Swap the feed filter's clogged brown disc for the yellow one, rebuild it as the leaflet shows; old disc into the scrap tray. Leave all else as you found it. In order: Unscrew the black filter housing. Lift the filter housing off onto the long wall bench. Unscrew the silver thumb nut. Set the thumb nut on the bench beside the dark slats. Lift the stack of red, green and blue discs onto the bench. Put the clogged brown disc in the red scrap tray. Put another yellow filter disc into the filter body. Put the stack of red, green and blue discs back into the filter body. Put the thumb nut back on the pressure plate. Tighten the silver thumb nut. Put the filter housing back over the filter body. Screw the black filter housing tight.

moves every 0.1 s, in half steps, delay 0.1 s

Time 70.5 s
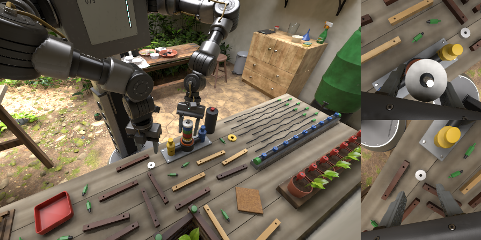C542 R470628348500600500598500481055e426523324 L508631373488590459404500529050e547532443

L500498502500500500494
L500500500
L500500500500500500494
hold
L498500500500500500494
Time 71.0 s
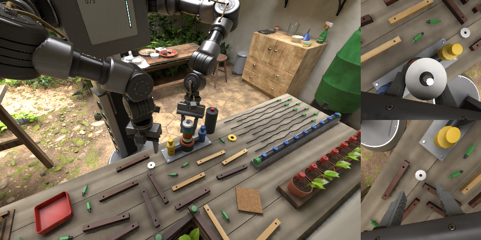C542 R470628348500600500598500481055e427523324 L508631373488590459404500529040e547532444

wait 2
L500500500
L500492500
L500478500
L500462500
L500450500
L500446502
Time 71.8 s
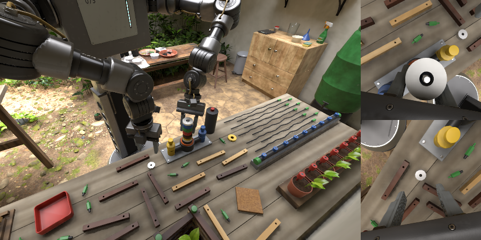C542 R470628348500600500598500481055e427523324 L508627373488590459404500529040e548529444

L500444500
L500444500e500448502
L500446500e498448501
L506450499502498500500e501460506
L519456498502494500500
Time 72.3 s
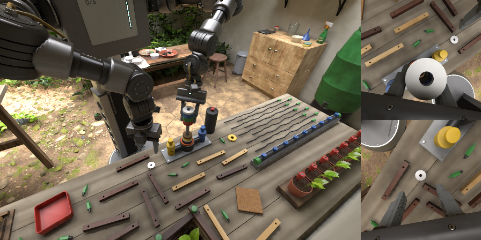C542 R470628348500600500598500481055e426523324 L508612373488590459404500529040e548517445

L543478500500486500500
L568504499500480500500
L582522499500474500500
R500500500500500500507 L589528498498472500500
R506494508504512499500 L587534498499472498500
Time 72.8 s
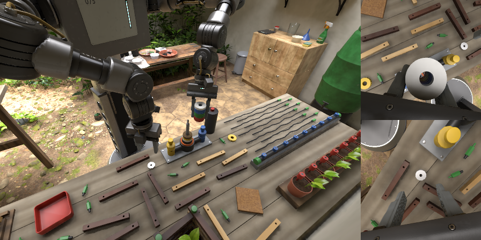C542 R470628349500600500598500481055e426523324 L522609373493591459401499514040e551515450

R516486520509530498500 L584538499500472498500
R529478535512552494500 L581542498500472500500
R540470548516574491500 L579546498500474500500
R550462559520588486500 L578550500500476498500
R554460560519590482500e497508497 L578550500499476498500
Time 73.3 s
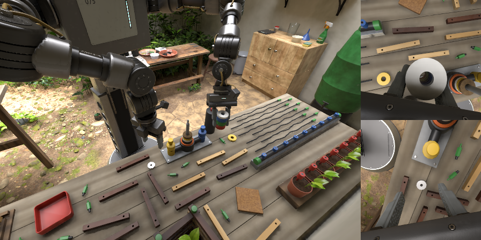C542 R476623355505600508584500446062e426524324 L544620373504591458401499489040e553524454

R555460556515592479500 L574552499498476500500
R555460554511592478500 L568556499498476500500
R554462552507592477500 L553564500500482498500
R552460549504590476500 L537568498500488498500
R544466541501576480500 L520572501
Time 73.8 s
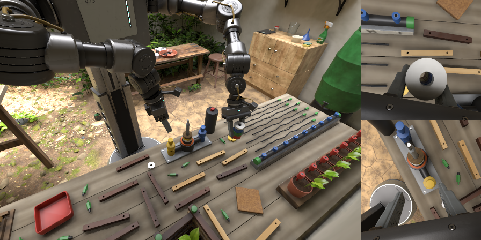C542 R490613370531595504515500401062e429526326 L563635373513591460405500468040e551536452

R531476528497554485500 L508570502498496500500
R517486516498530491500 L500560500
R505494505499512498500 L496546499
L497530497
R498500500500500500500 L496520499
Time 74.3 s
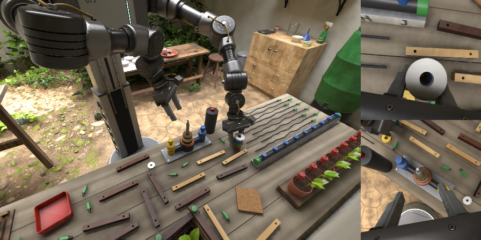C542 R498607377541591488472500404062e441524336 L567652373515591460406500465040e546550449

L498510500
R500500502
hold
hold
L500500500500500500520
